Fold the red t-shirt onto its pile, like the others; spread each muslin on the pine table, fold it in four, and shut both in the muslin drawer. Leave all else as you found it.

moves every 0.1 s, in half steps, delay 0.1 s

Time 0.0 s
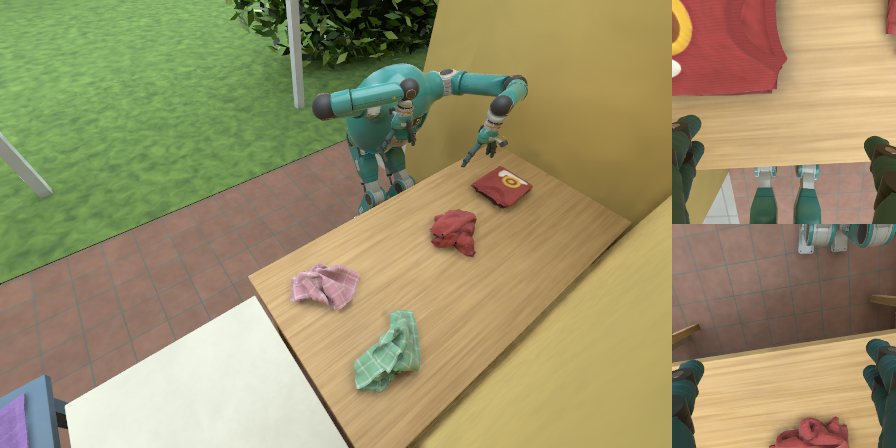C550 R562691513499600500586501550126t500425646i512574647m488574647e489650512 L648704511500600500414500450126t500575645i512426647m488426647e688657573

hold
B501499500
B502496501
B504492502
B507488503
B509484503
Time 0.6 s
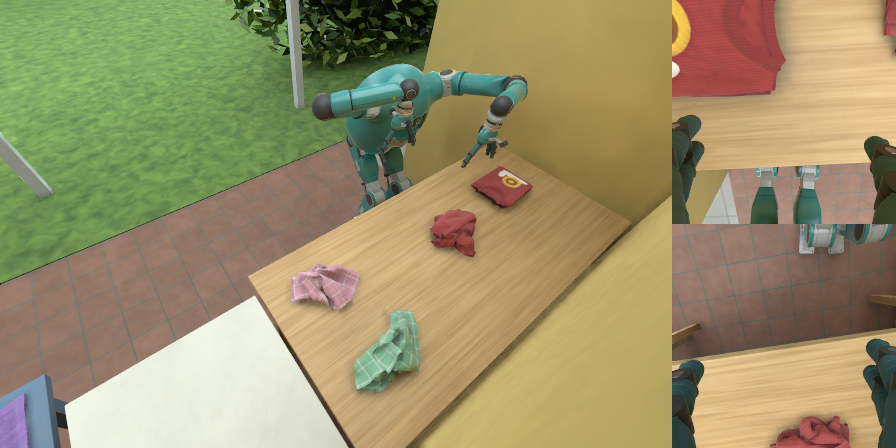C550 R562691511499600500586501550126t500425646i512574647m488574647e489650510 L648704510500600500414500449126t500575645i512426647m488426647e687657571

B511481504
B513477505
B515474506
B517471506
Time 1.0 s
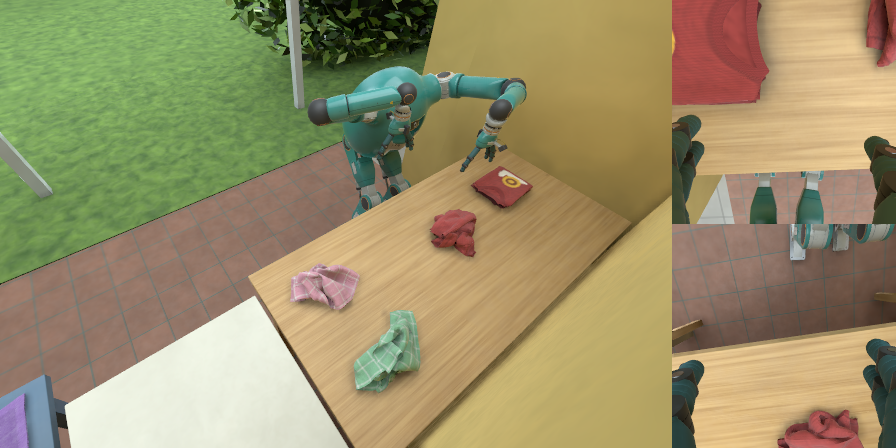C550 R559691504499600500586501551126t500425646i512574647m488574647e485650501 L645704504500600500414500449126t500575645i512426647m488426647e683657565

B518469506
B519467507
B520465508
B522463508
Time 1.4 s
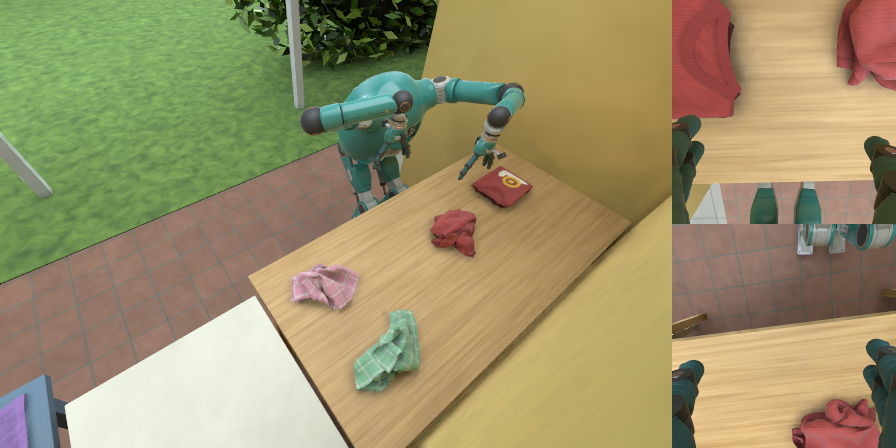C550 R553691489499600500585501553126t500425646i512574647m488574647e480650486 L639704491500600500415500447126t500575645i512426647m488426647e676657554

B522462508
B522462508
B522462508
B522462508
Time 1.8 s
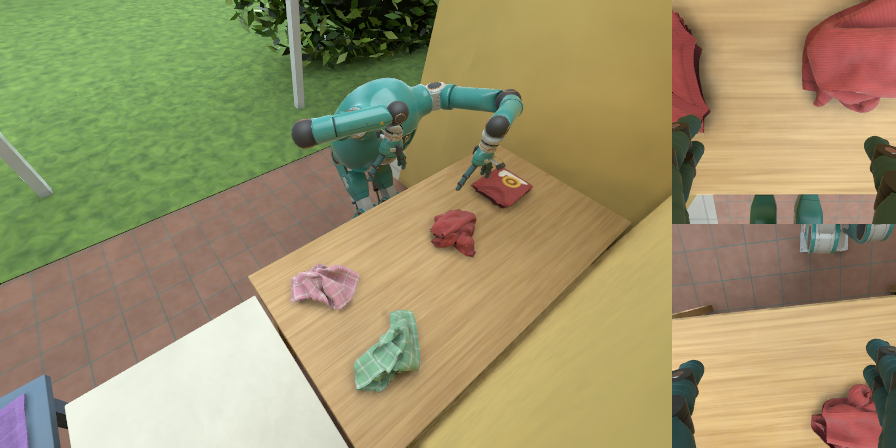C550 R547692472499600500583500555126t500425646i512574647m488574647e474650468 L633704476500600500417500445126t500575645i512426647m488426647e669657540

B522463508
B521463508
B520465508
B519467507
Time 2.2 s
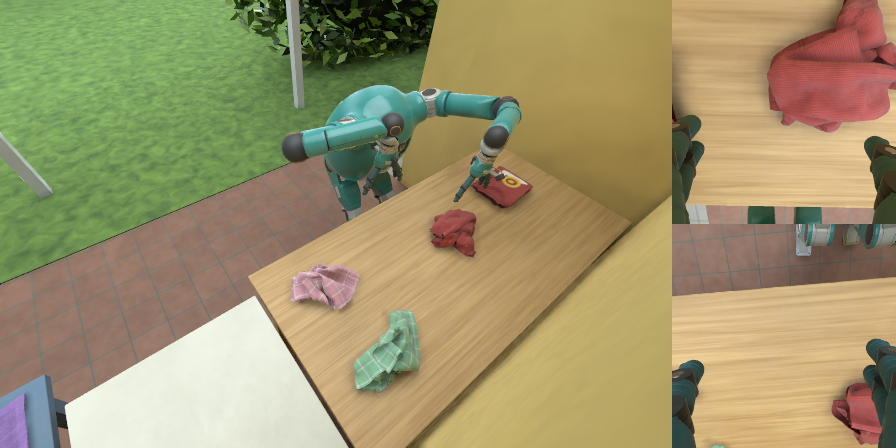C550 R541691455499600500582501557126t500425646i512574647m488574647e469650449 L627704461500600500418500443126t500575645i512426647m488426647e661657526

B518469507
B517471506
B515474506
B513478505
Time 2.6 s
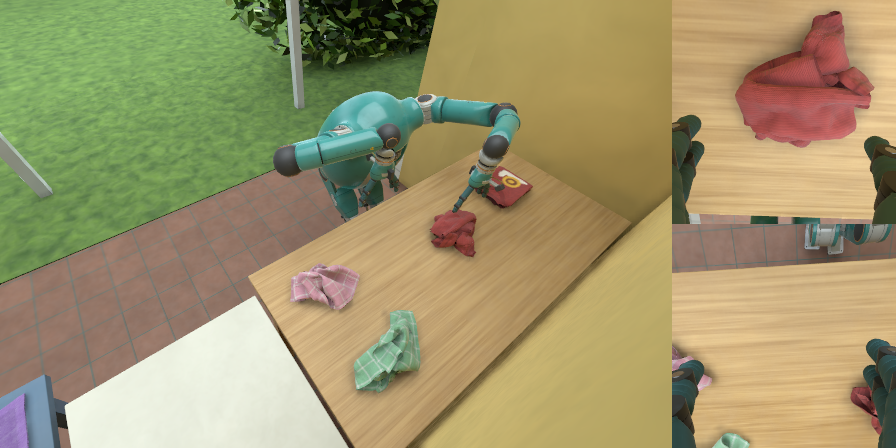C550 R537691441499600500581500559126t500425646i512574647m488574647e464650433 L623704448500600500419500441126t500575645i512426647m488426647e655657514

B511481504
B509484503
B507488503
B505492502
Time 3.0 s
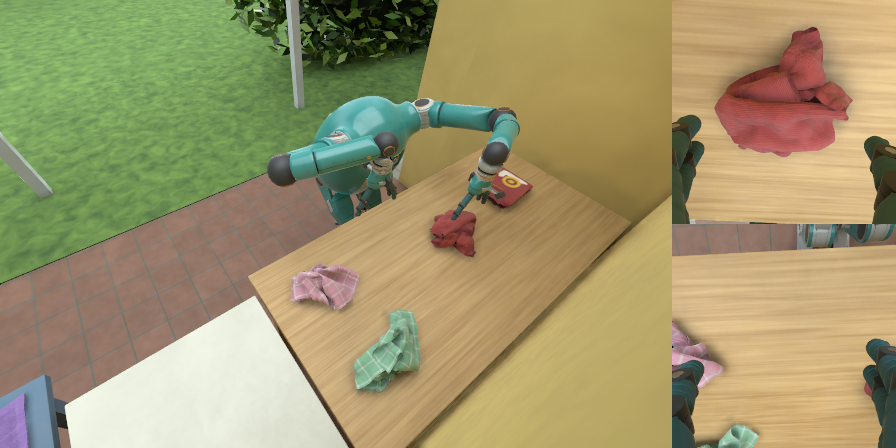C550 R534691432499600500580500560126t500425646i512574647m488574647e462650423 L620704440500600500420500440126t500575645i512426647m488426647e652657506

hold
hold
hold
hold
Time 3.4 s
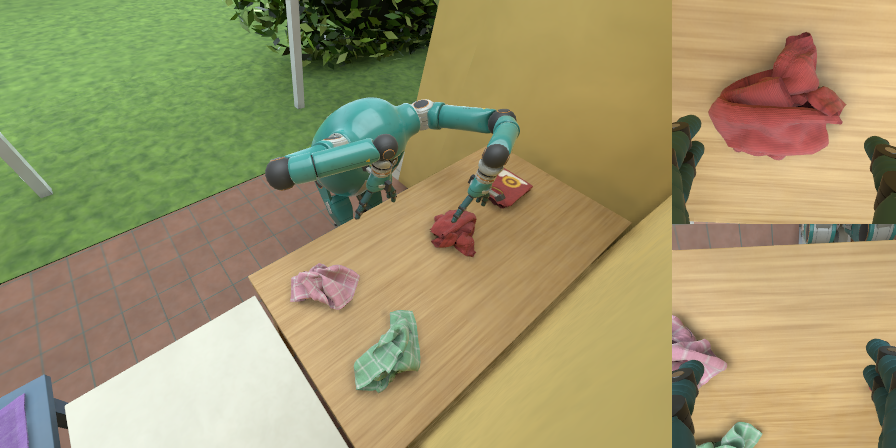C550 R533691430499600500580500560126t500425646i512574647m488574647e461650421 L619704439500600500420500440126t500575645i512426647m488426647e651657504

hold
L480504505t500495500i500505500m500505500
L461506509t500488500i500512500m500512500
L455510510t500488500i500512500m500512500
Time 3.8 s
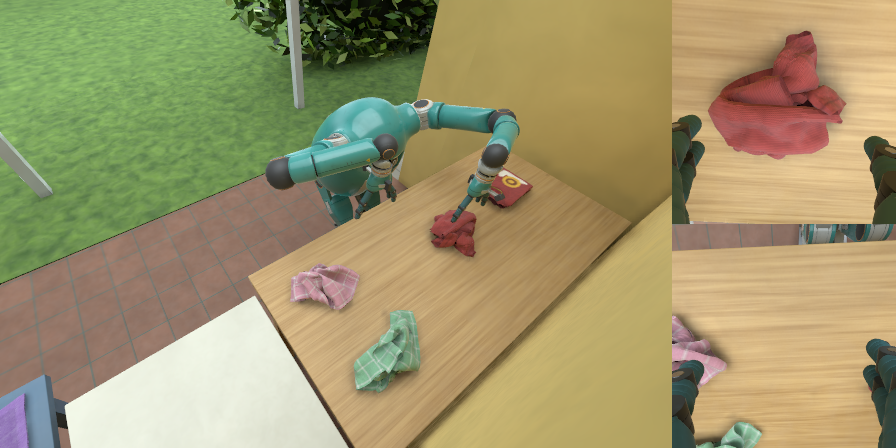C550 R533691430499600500580501560126t500425646i512574647m488574647e461650421 L619704439500600500420500440126t500575646i512426647m488426647e651657504

L457512510t500490500i500511500m500511500
L461514509500502500500t500493500i500511500m500511500
L463516509t500495500i500511500m500511500
L465518509t500495500i500511500m500511500
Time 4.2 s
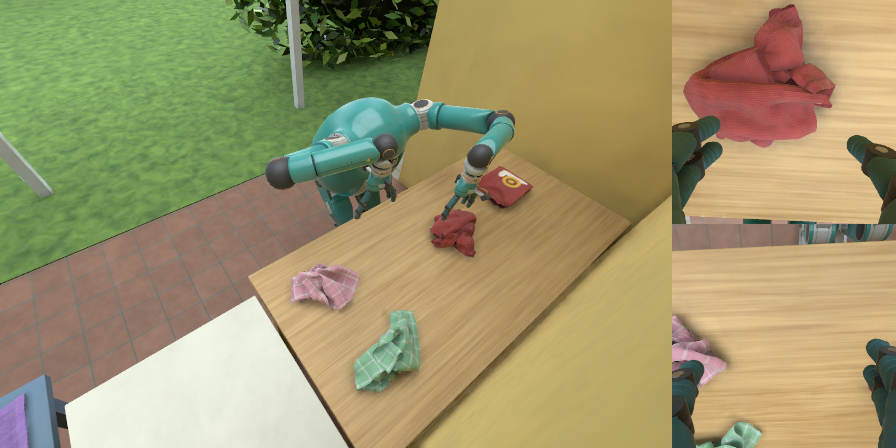C550 R533691430499600500580501560126t500425646i512574647m488574647e461650421 L608706441500600500420500440100t500560646i512443647m488443647e649658502

L469520508t500494500i500511500m500511500
L473522508t500492500i500511500m500511500
L477524505t500491500i500511500m500511500
L478524505t500491500i500505500m500505500
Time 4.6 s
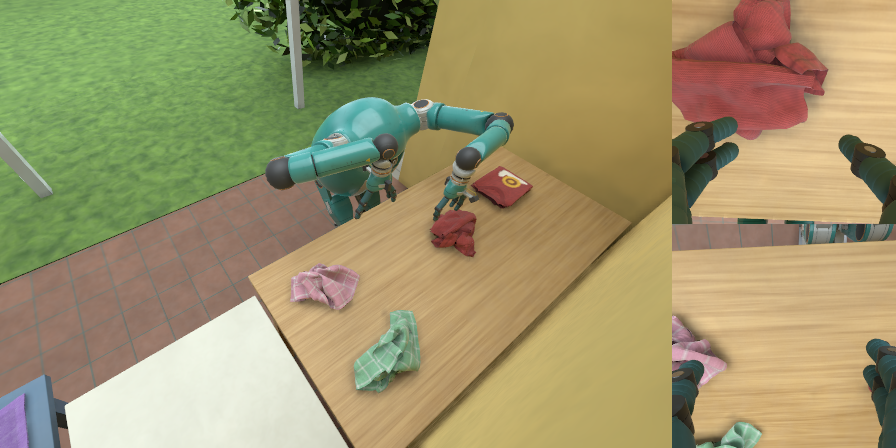C550 R533691430499600500580501560126t500425646i512574647m488574647e461650421 L602710442500600500420500440082t500554646i512455647m488455647e648659500

L480524505t500491500i500505500m500505500
L484524504500502500500t500492500i500504500m500504500
L488526504t500491500
L490530503t500493499i500507499m500507499
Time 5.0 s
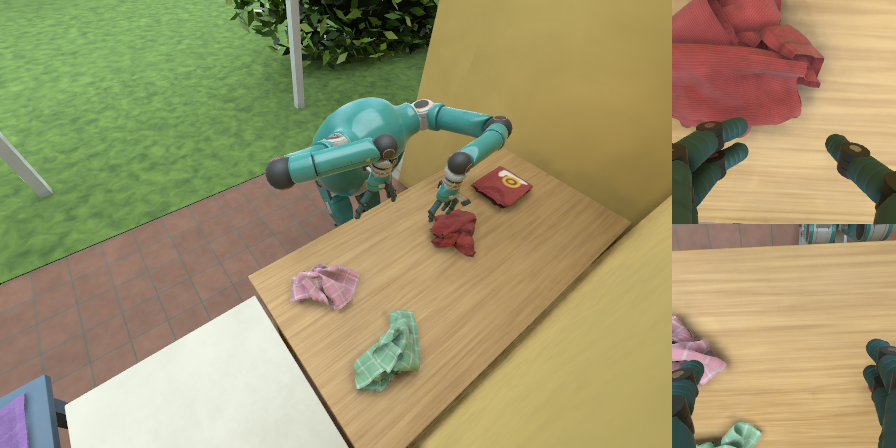C550 R533691430499600500580501560126t500425646i512574647m488574647e461650421 L597716444500600500419500441061t500542646i512464647m488464647e647661498

L492534503t500498500i500501500m500501500
L494536501t500499500
L496534501i500498500m500498500
L498524500
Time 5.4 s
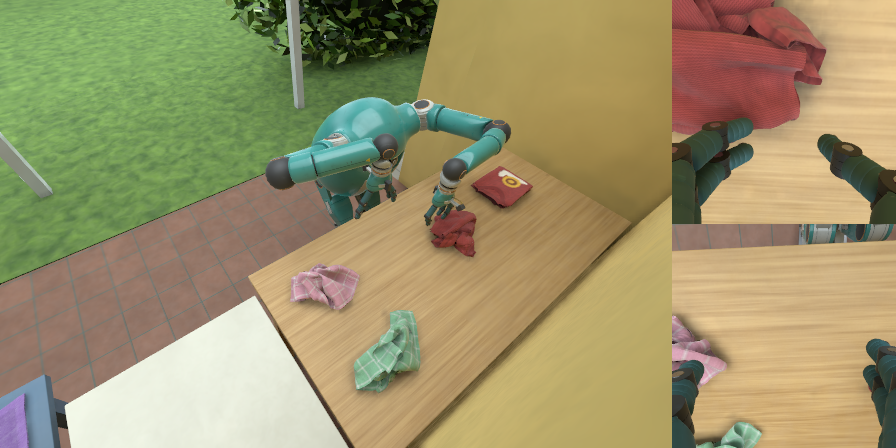C550 R533691430499600500580501560126t500425646i512574647m488574647e461650421 L595723444500600500419500441053t500536646i512467647m488467647e647665497

hold
hold
hold
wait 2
L502504500
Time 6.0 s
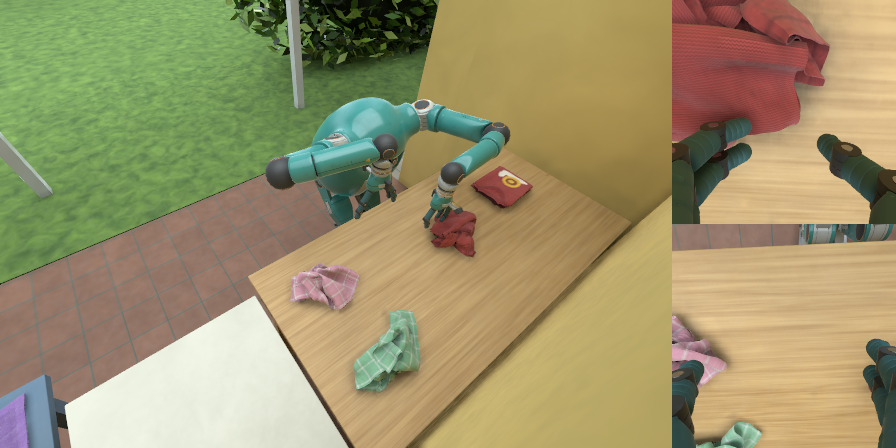C550 R533691430499600500580501560126t500425646i512574647m488574647e461650421 L595726444500600500419500441053t500536646i512466647m488466647e647667497

L504510497
L504512497
L504510497
L504510497
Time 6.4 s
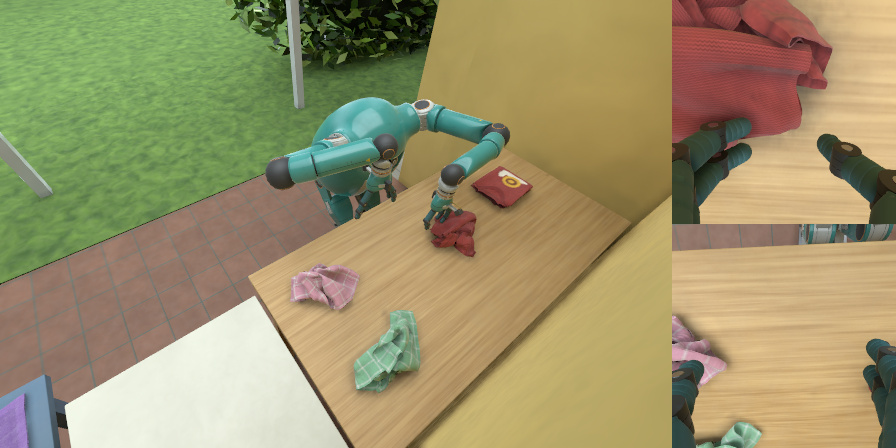C550 R533691430499600500580501560126t500425646i512574647m488574647e461650421 L596728444500600500419500441053t500536646i512466647m488466647e647667497

L502512498
L502512498
L502512498
L502510498
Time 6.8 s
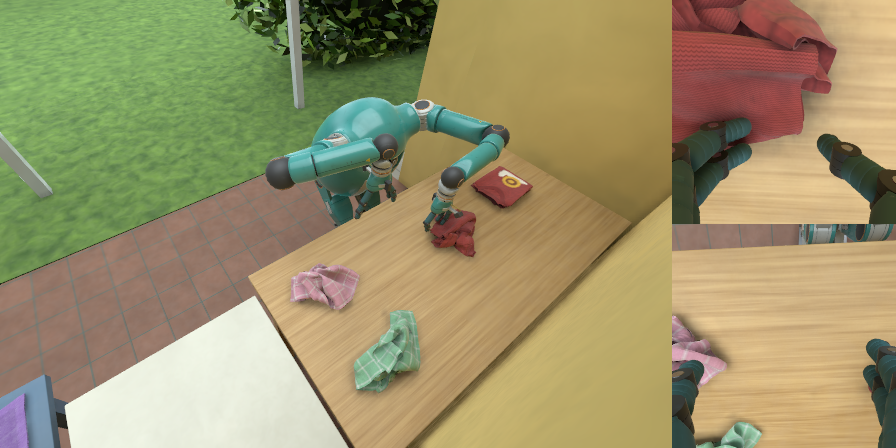C550 R533691430499600500580501560126t500425646i512574647m488574647e461650421 L596730443500600500419500441053t500536646i512466647m488466647e647669497

L500510500
L500512500
L500512500
L500512500
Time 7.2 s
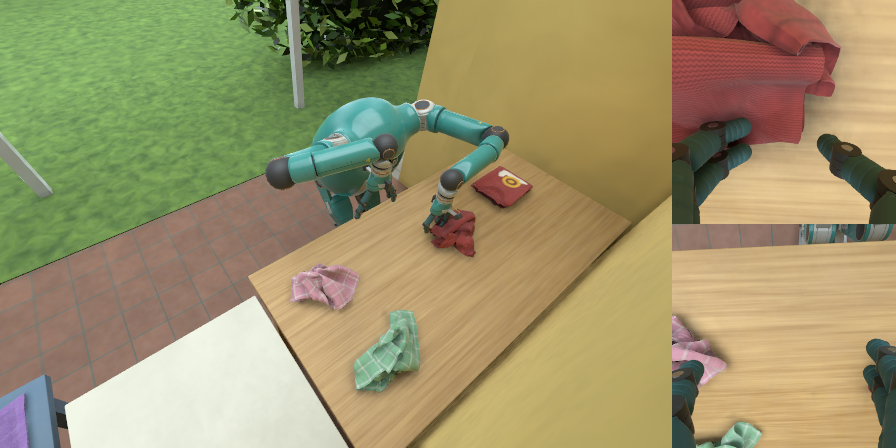C550 R533691430499600500580501560126t500425646i512574647m488574647e461650421 L596732443500600500419500441053t500536646i512466647m488466647e647670497

L500512500
L500512500e500500500
L500512500
L500512500i500499500
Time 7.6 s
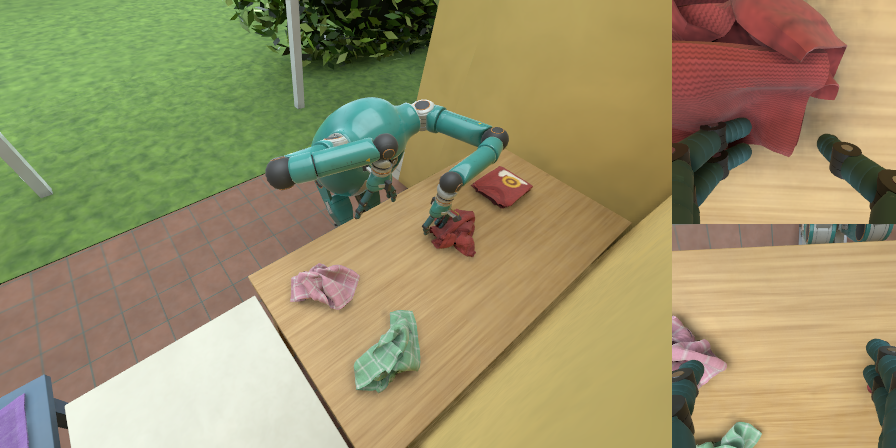C550 R533691430499600500580501560126t500425646i512574647m488574647e461650421 L596735443500600500419501441053t500536646i512466646m488466647e647671496

L500514500
L502514500
L500500500
L500496500i500498501
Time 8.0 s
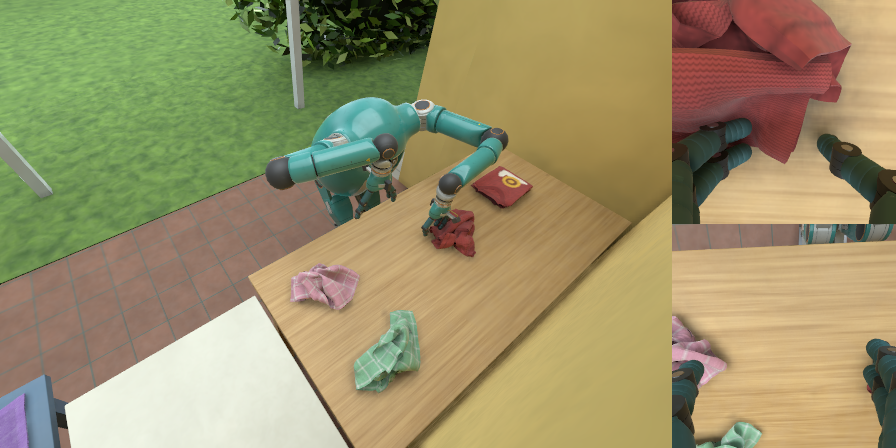C550 R533691430499600500580501560126t500425646i512574647m488574647e461650421 L596737443501600500419501441052t500536646i512467646m488466647e647672496

hold
L502502500i500498501
hold
Li500498501
hold
Lt500495499i500504500m500505500
Lt500495500i500505500
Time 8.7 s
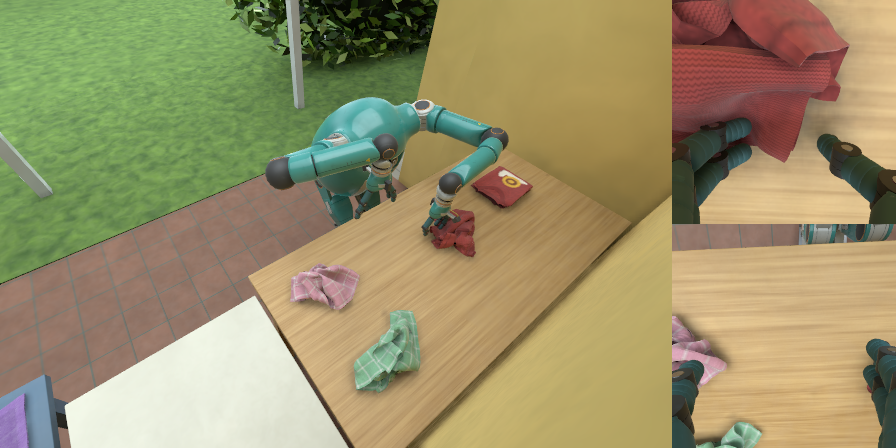C550 R533691430499600500580501560126t500425646i512574647m488574647e461650421 L596736443501600500419501441053t500536646i512466647m488466647e647671496

Lt500495500i500505500m500505500
Lt500495500i500505500m500505500
Lt500495500i500505500m500505500
Lt500495500i500505500m500505500
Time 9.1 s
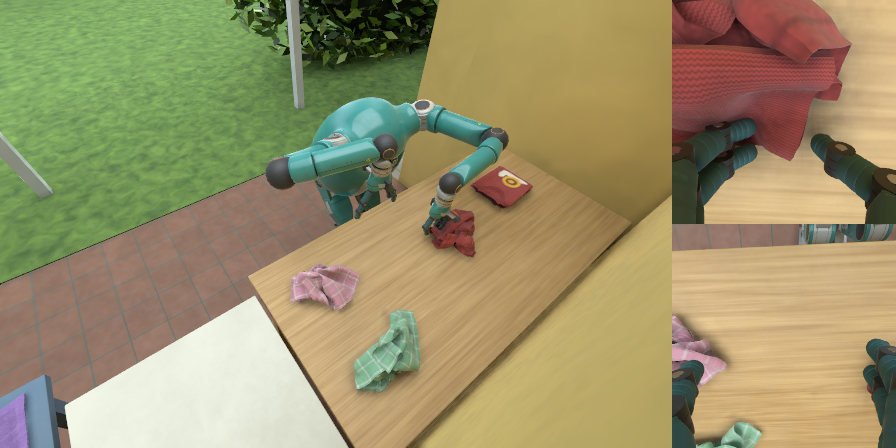C550 R533691430499600500580501560126t500425646i512574647m488574647e461650421 L597736443501600500419501441042t500530646i512470647m488471647e647671496

Lt500495500i500505500m500505500
Lt500495500i500505500m500505500
Lt500495500i500505500m500505500
Lt500495500i500505500m500505500
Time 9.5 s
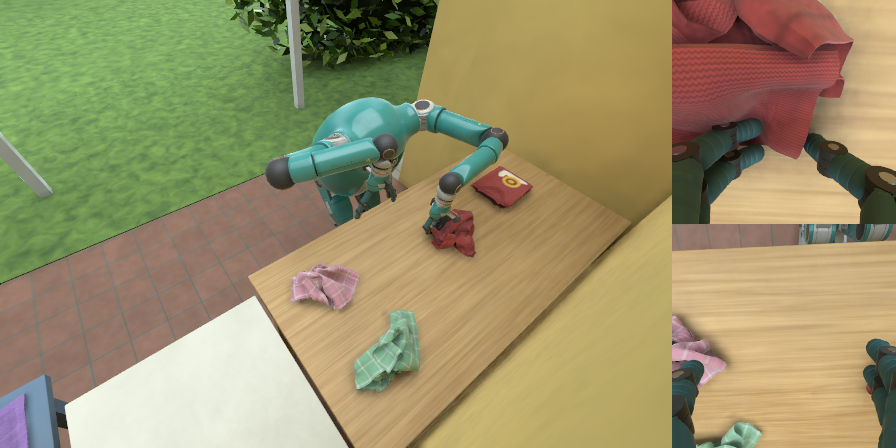C550 R533691430499600500580501560126t500425646i512574647m488574647e461650421 L597736443501600500419501441030t500524646i512475647m488477647e647671496

L500502500t500495500i500505500m500505500
L500504500t500495500i500505500m500505500
Lt500495500i500505500m500505500
L500504500t500495500i500505500m500505500
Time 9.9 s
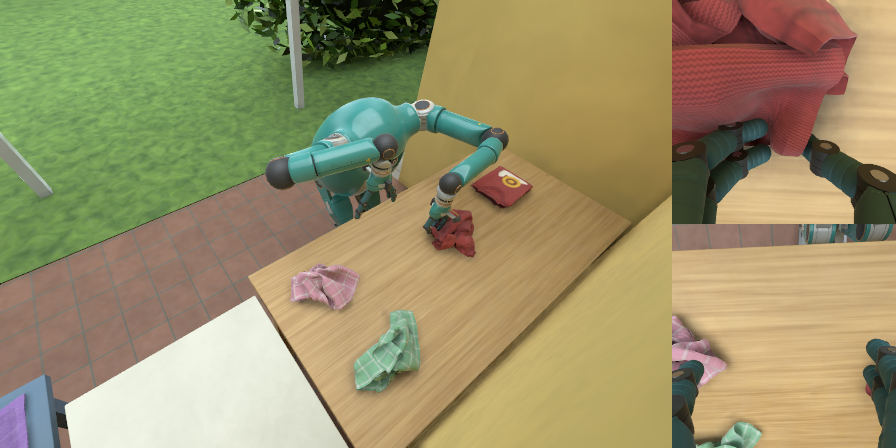C550 R533691430499600500580501560126t500425646i512574647m488574647e461650421 L597736443501600500419501441019t500517646i512479647m488483647e647672496

Lt500495500i500505500m500505500
L500506500t500495500i500505500m500505500
Lt500495500i500506500m500505500
Lt500494500i500506500m500506500
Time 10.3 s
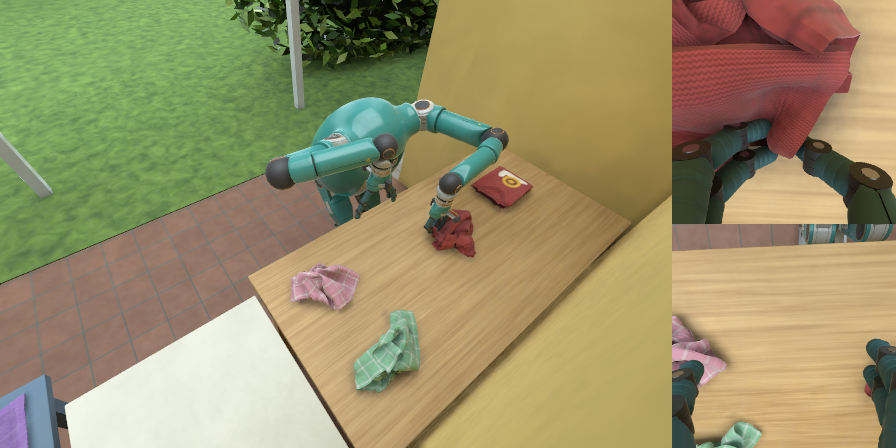C550 R533691430499600500580501560126t500425646i512574647m488574647e461650421 L597737443501600500419501441011t500513646i512482647m488488647e647672496

Lt500494500i500501500m500506500
Lt500493499m500506499
Lt500497499m500507499
L500504500t500496499i500502500m500503499
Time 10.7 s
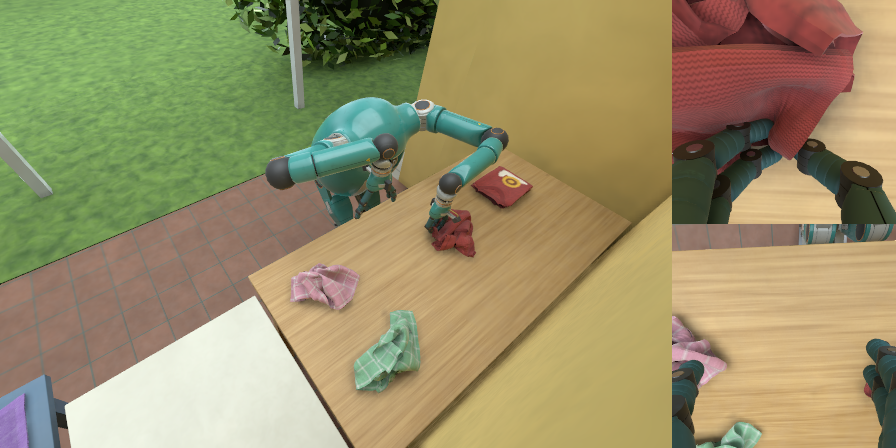C550 R533691430499600500580501560126t500425646i512574647m488574647e461650421 L597737443501600500419501441004t500509647i512484647m488492648e647672496

L500504500t500486493i500510497m500510495
Lt500474485i500519492m500519490
Lt500467477i500526487m500526484
Lt500470479i500523489m500525485
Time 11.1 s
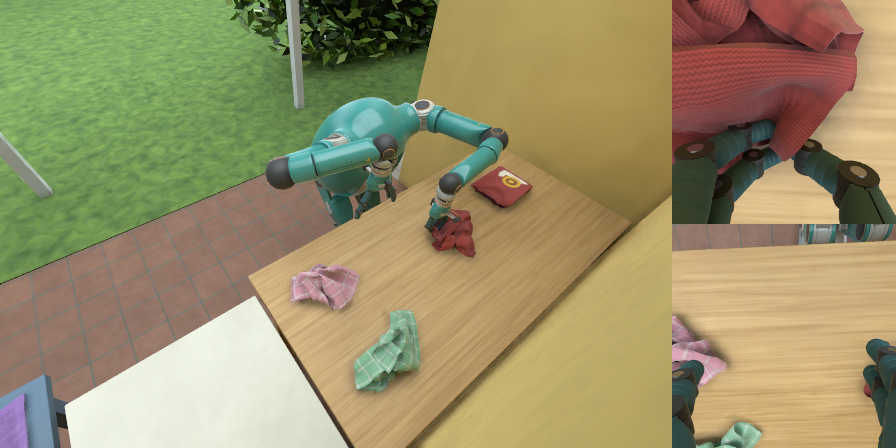C550 R533691430499600500580501560126t500425646i512574647m488574647e461650421 L597737443501600500419501441000t500505645i512487646m488495647e647672496

L500504500m500517489
Lt500476483m500512493
L500506500
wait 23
L500492502
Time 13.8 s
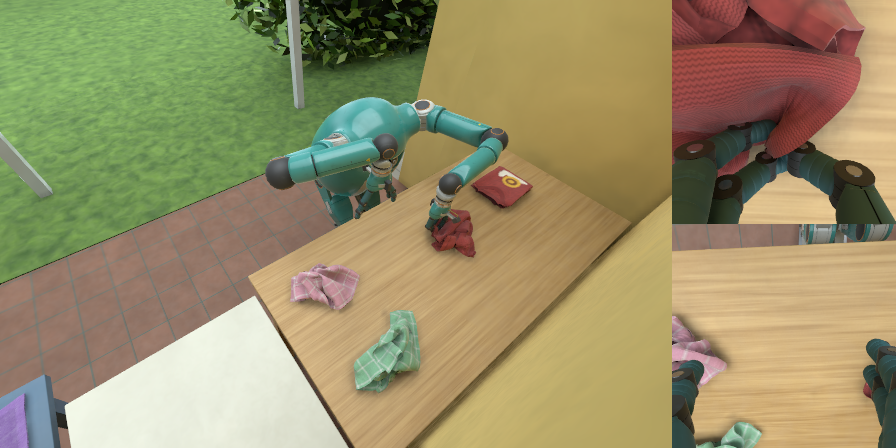C550 R533691430499600500580501560126t500425646i512574647m488574647e461650421 L596737443501600500419500441000t500499643i512486645m488507641e647672496

L501478504
L501470504
L501468504
L499468506
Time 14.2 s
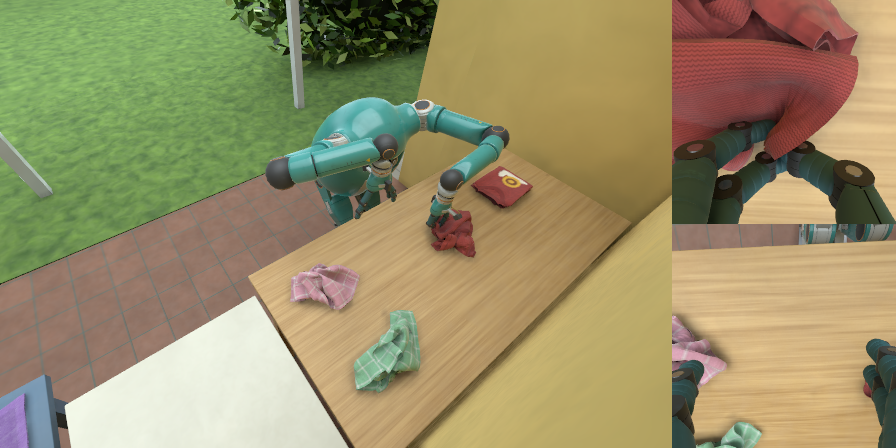C550 R533691430499600500580501560126t500425646i512574647m488574647e461650421 L597733444500600500419500441000t500499643i512486646m488507641e648670497

L499470506
L501472508
L501472508
L501472510
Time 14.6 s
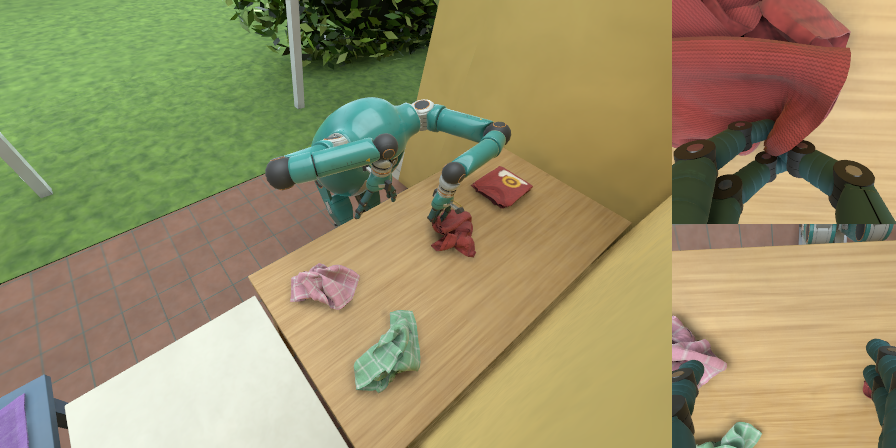C550 R533691430499600500580501560126t500425646i512574647m488574647e461650421 L597727445500600500419500441000t500499643i512486646m488507641e648667498

L502474512
L504476514
L504474516
L504474516
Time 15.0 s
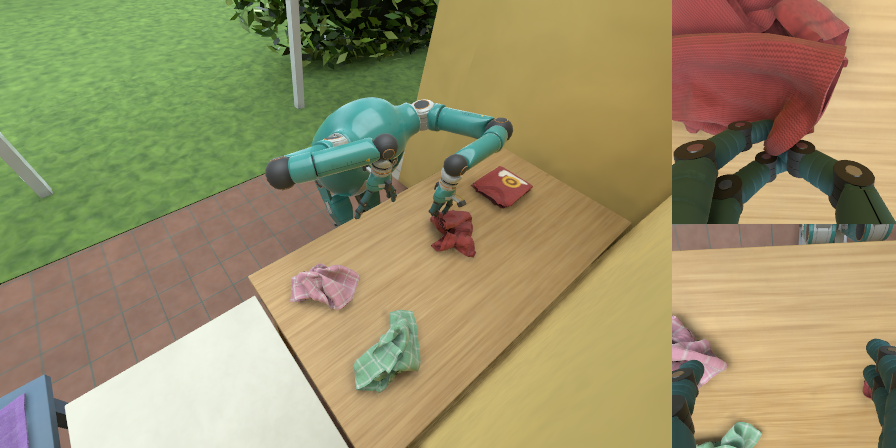C550 R533691430499600500580501560126t500425646i512574647m488574647e461650421 L597720448500600500419500441000t500499643i512486646m488507641e649664500

L504476518
L505476520
L507476521
L507478521
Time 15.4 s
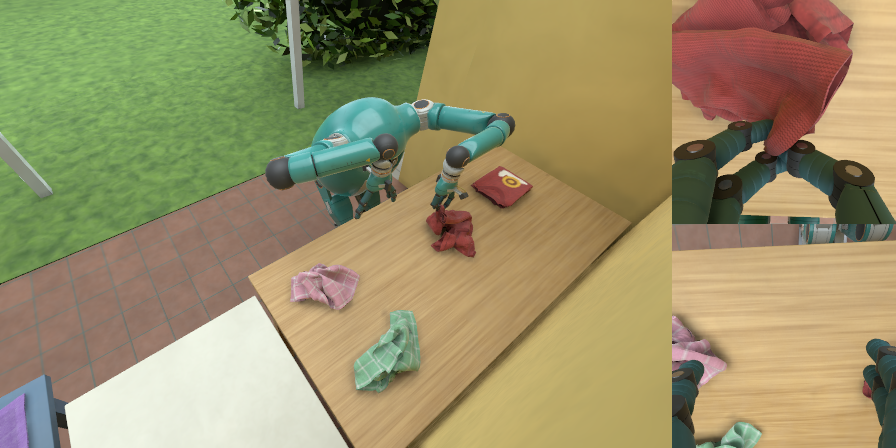C550 R533691430499600500580500560126t500425646i512574647m488574647e461650421 L598715452500600500419500441000t500499643i512486646m488507641e651661503

L507478523
L508478525
L510478525
L510480527
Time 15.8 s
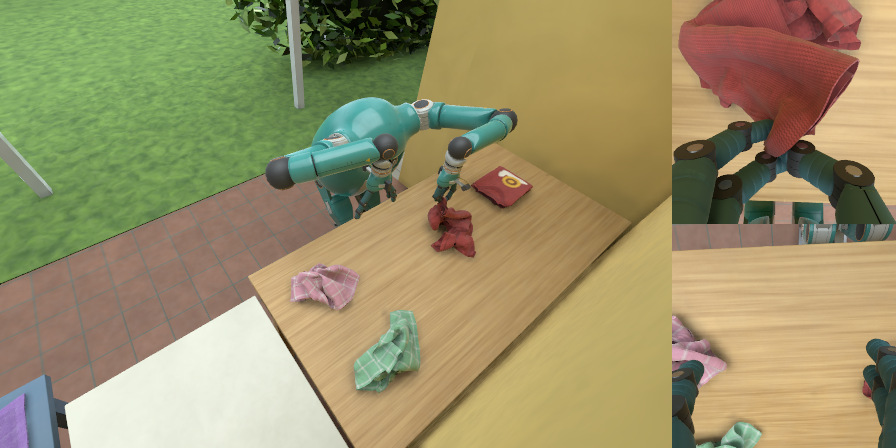C550 R533691430499600500580500560126t500425646i512574647m488574647e461650421 L600710457500600500419500441000t500499643i512486646m488507641e653658507

L510480529
L510482529e512484525
L510482531
L509482533
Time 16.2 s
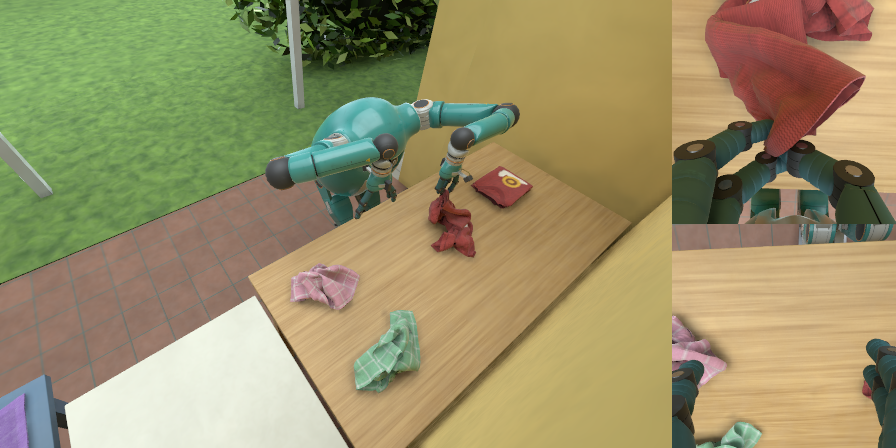C550 R533691430499600500580500560126t500425646i512574647m488574647e461650421 L602706463500600500419500441000t500499643i512486646m488507641e656656512

L510484531
L507490519
hold
L500500500
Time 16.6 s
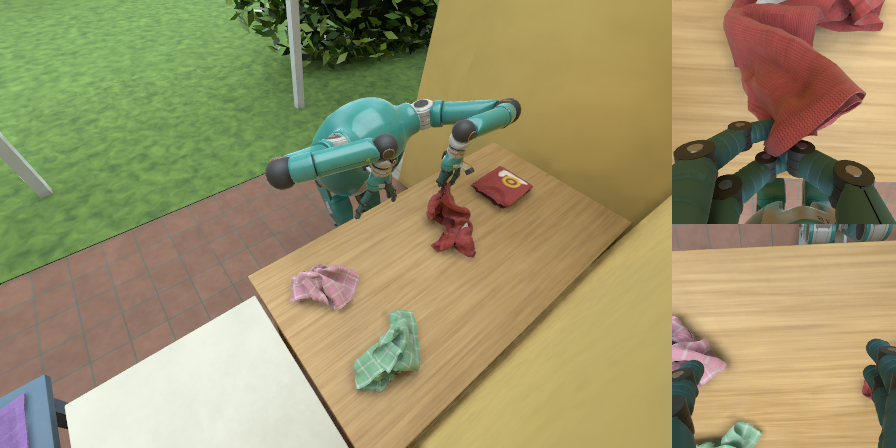C550 R533691430499600500580501560126t500425646i512574647m488574647e461650421 L603703469500600500419500441000t500499643i512486646m488507641e658654517

hold
hold
hold
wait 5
L507478495494500499500
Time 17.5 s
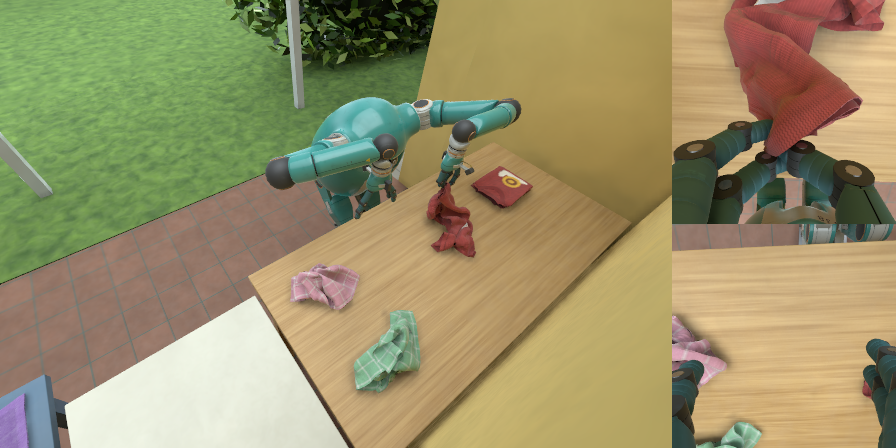C550 R533691430499600500580501560126t500425646i512574647m488574647e461650421 L603703469500600500419500441000t500499643i512486646m488507641e658654517

L515458490490500497500
L519448489487500496500
L519448489485500496500
L519448489485500496500
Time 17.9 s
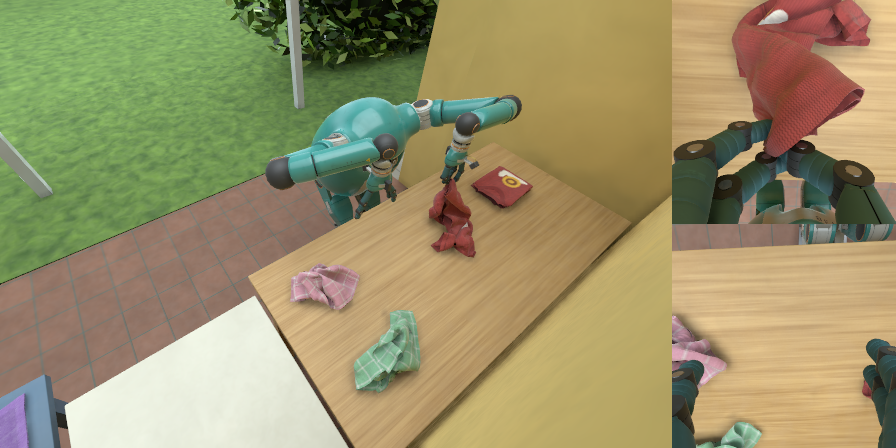C550 R533691430499600500580501560126t500425646i512574647m488574647e461650421 L606696467502600494419498441000t500499643i512486646m488507641e659651520

L517450490488500498500
L516450488488500498500
L518450487487500496500e497476519
L519450489487500496500
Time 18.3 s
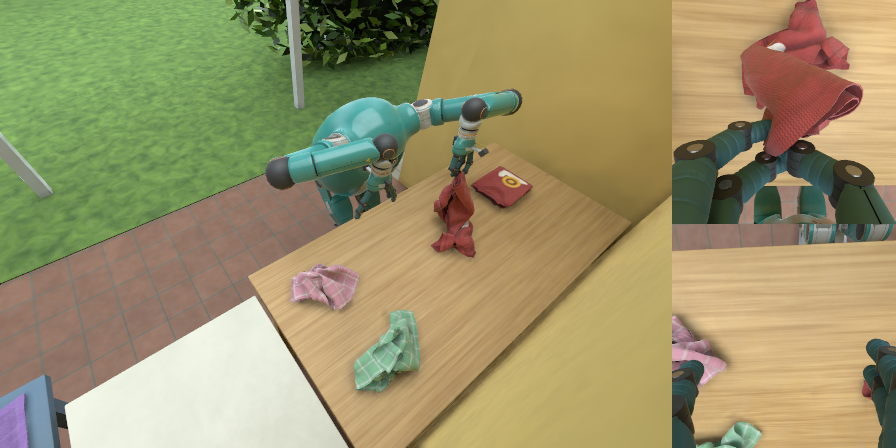C550 R533691430499600500580501560126t500425646i512574647m488574647e461650421 L610685464504599484419494441000t500499642i512486646m488507641e659647523

L517452490487500496500
L517450490487500496500
L518450487485500496500
L518450487485500496500
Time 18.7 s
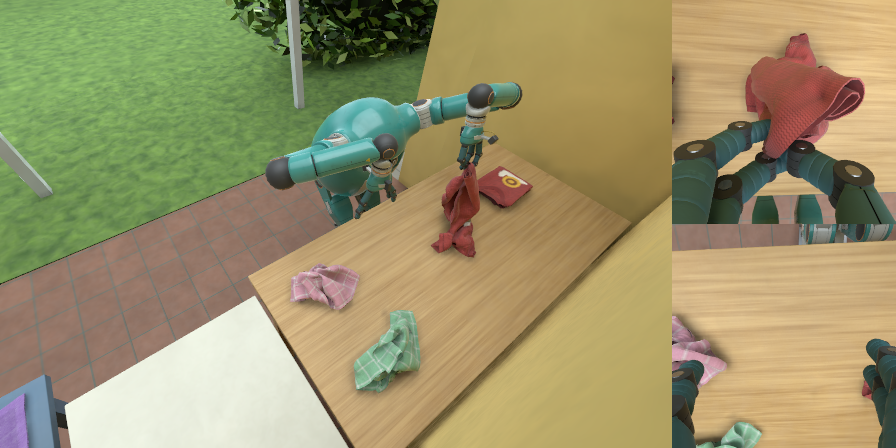C550 R533691430499600500580501560126t500425646i512574647m488574647e461650421 L614674462508596475419491442000t500499642i512486646m488507641e658643527

L517450490487500496500
L517450490487500496500
L516450488488500498500
L518450487488500498500
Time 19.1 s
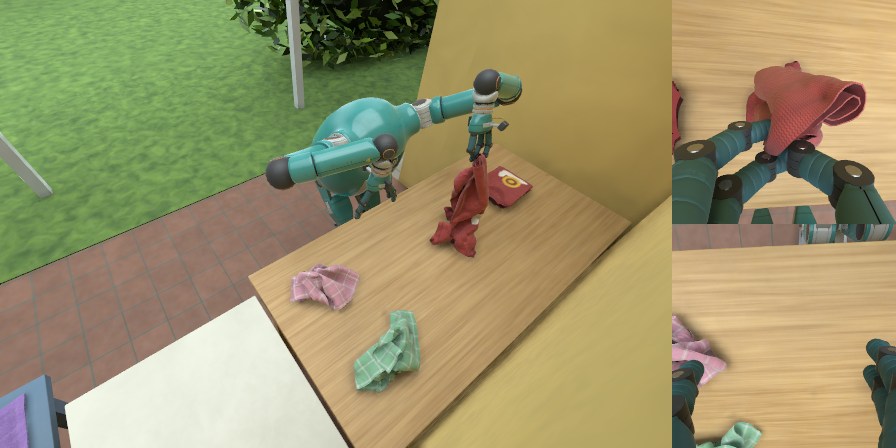C550 R533691430499600500580501560126t500425646i512574647m488574647e461650421 L618663459510593465419488443000t500499642i512486646m488507641e657640529

L519450489485500496500
L519452489485500496500
L517450490487500496500e493482511
L516450488487500496500
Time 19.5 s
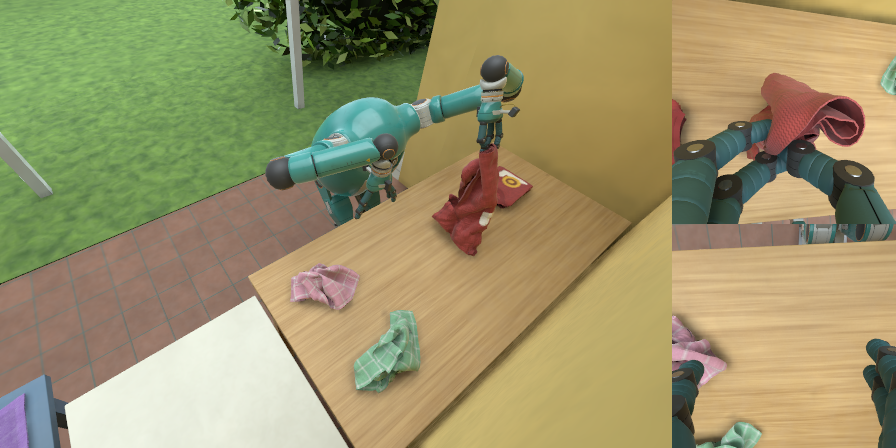C550 R533691430499600500580501560126t500425646i512574647m488574647e461650421 L622652456512589456418484445000t500499642i512486646m488507641e656638530

L516450488485500496500
L518452487485500496500
L517454490488500498500
L509470495
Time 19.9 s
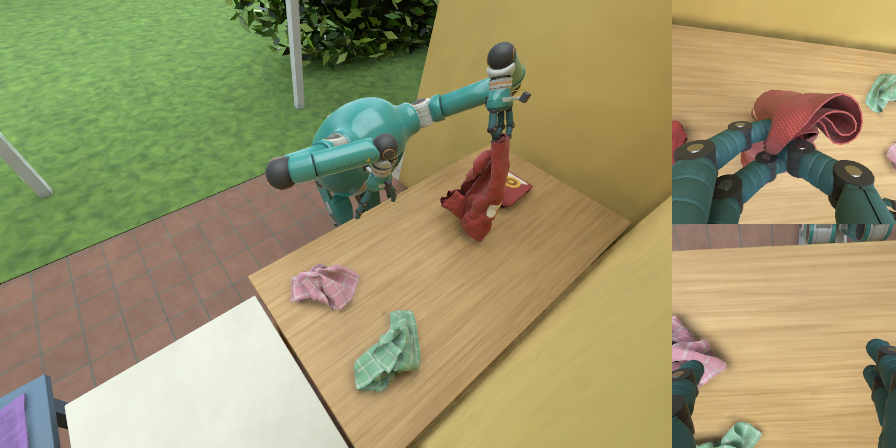C550 R533691430499600500580501560126t500425646i512574647m488574647e461650421 L625642454515584449418482446000t500499642i512486646m488507641e655635532

L502490498498500498500
hold
hold
hold
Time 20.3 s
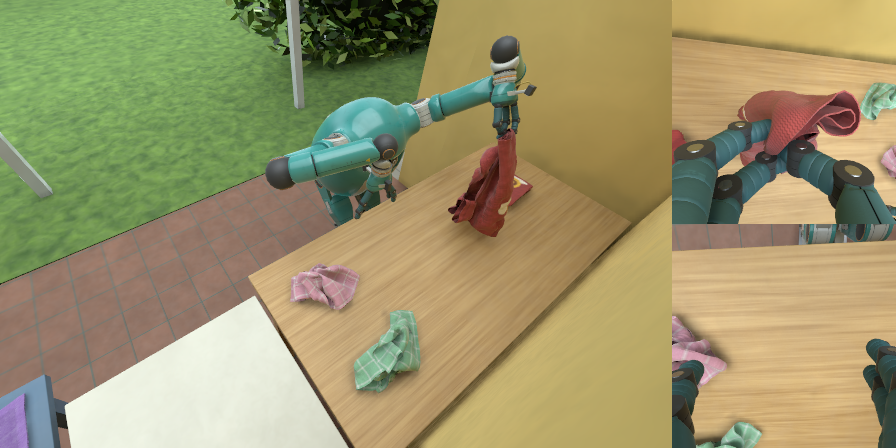C550 R533691430499600500580501560126t500425646i512574647m488574647e461650421 L627637453516582445417480447000t500499642i512486646m488506641e654634532

hold
hold
hold
hold
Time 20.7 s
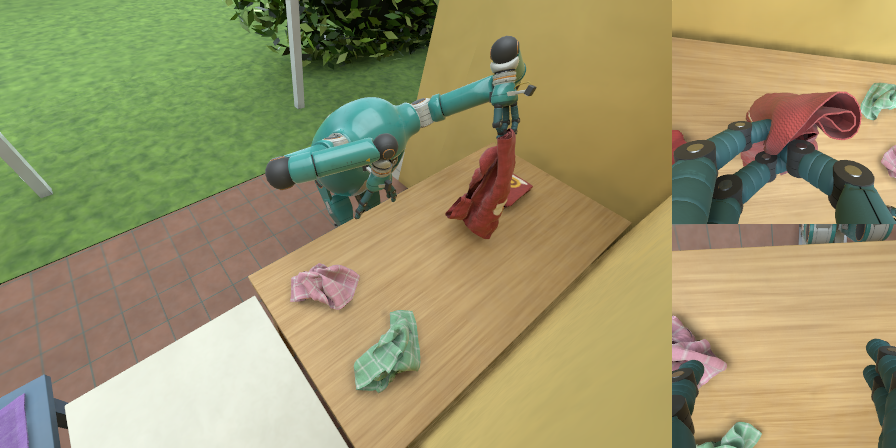C550 R533691430499600500580501560126t500425646i512574647m488574647e461650421 L627637453516582445417481447000t500499642i512486646m488506641e654634532

hold
hold
hold
hold
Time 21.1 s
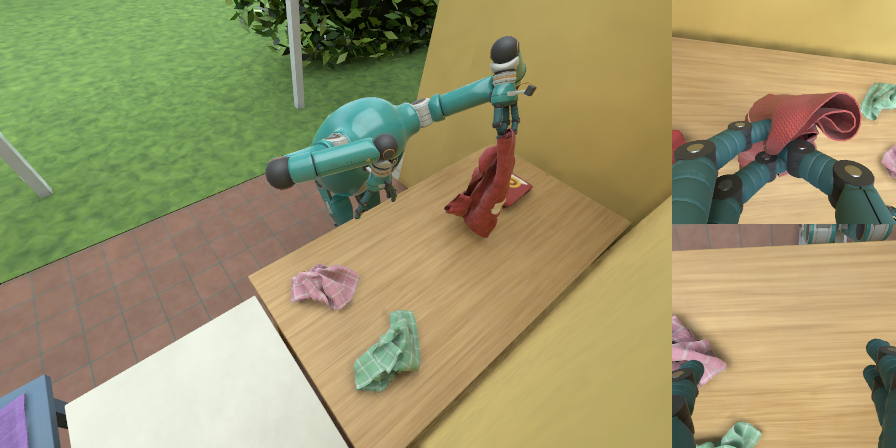C550 R533691430499600500580501560126t500425646i512574647m488574647e461650421 L627637453516582445417481447000t500499642i512486646m488506641e654634532

hold
hold
hold
hold
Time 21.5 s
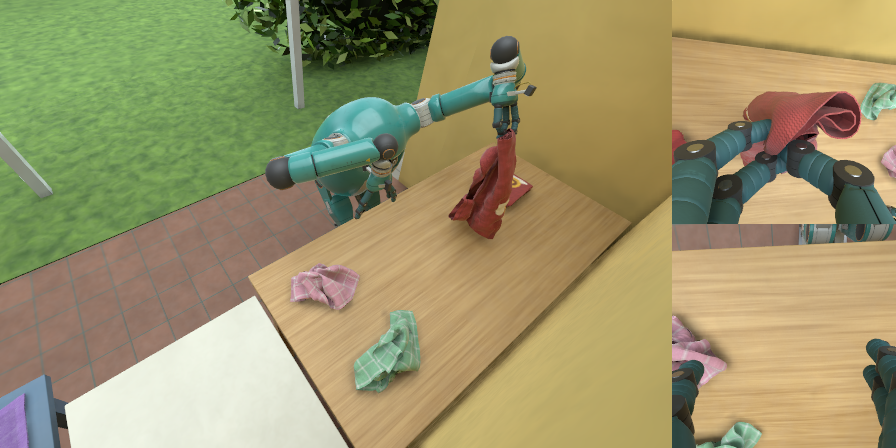C550 R533691430499600500580501560126t500425646i512574647m488574647e461650421 L627637453516582445417480447000t500499642i512486646m488506641e654634532

hold
hold
hold
hold
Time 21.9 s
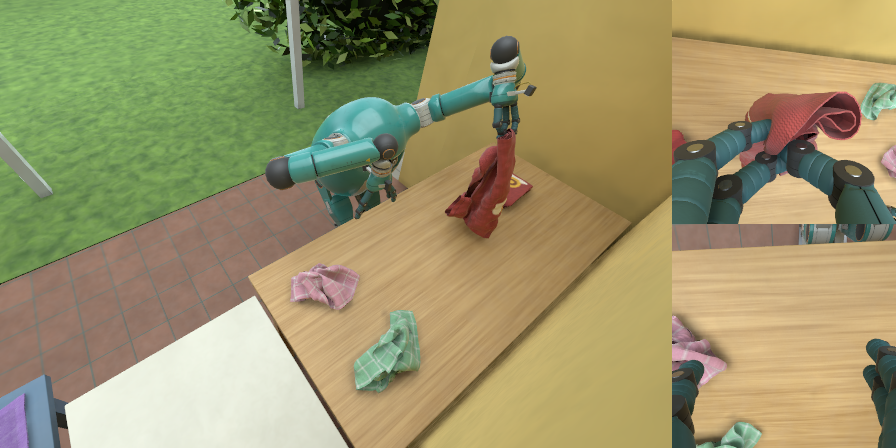C550 R533691430499600500580501560126t500425646i512574647m488574647e461650421 L627637453516582445417480447000t500499642i512486646m488506641e654634532

hold
hold
hold
hold
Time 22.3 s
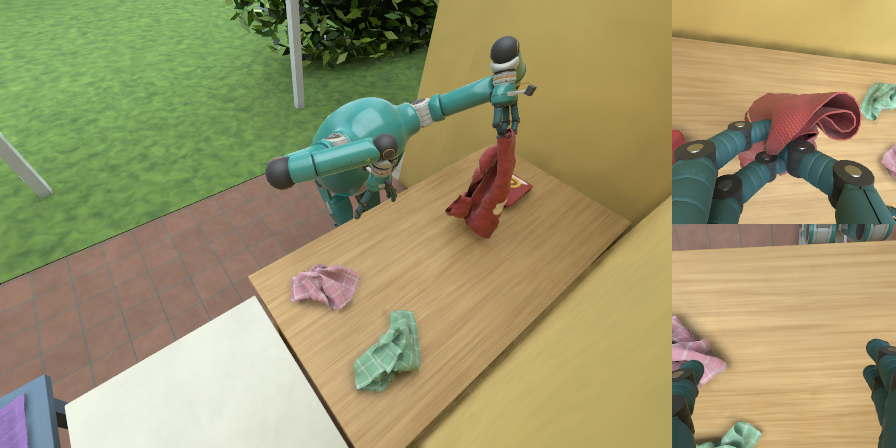C550 R533691430499600500580501560126t500425646i512574647m488574647e461650421 L627637453516582445417480447000t500499642i512486646m488506641e654634532

hold
hold
hold
hold
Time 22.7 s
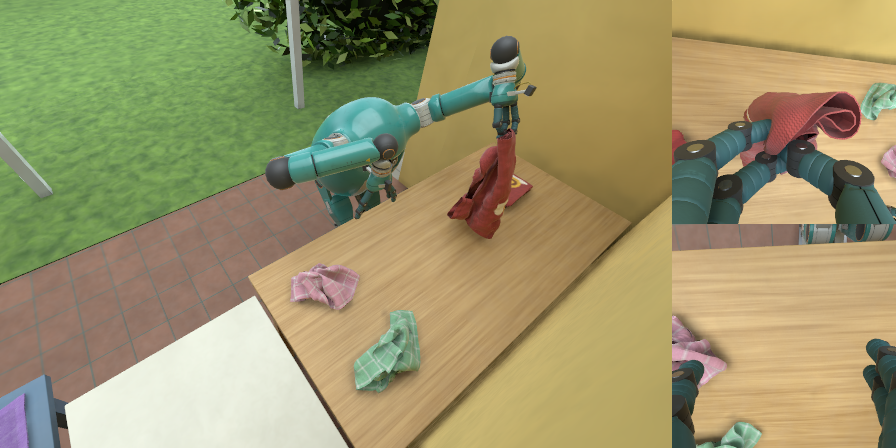C550 R533691430499600500580501560126t500425646i512574647m488574647e461650421 L627637453516582445417480447000t500499642i512486646m488506641e654634532

hold
hold
hold
hold
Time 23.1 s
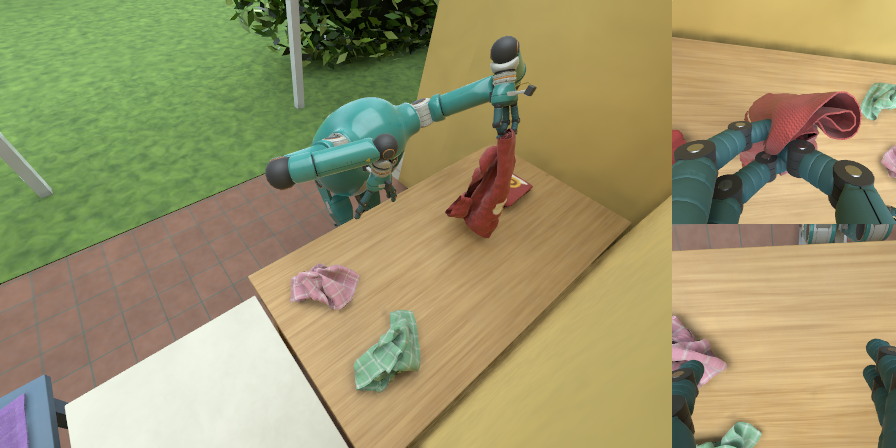C550 R533691430499600500580501560126t500425646i512574647m488574647e461650421 L627637453516582445417480447000t500499642i512486646m488506641e654634532

hold
hold
hold
hold
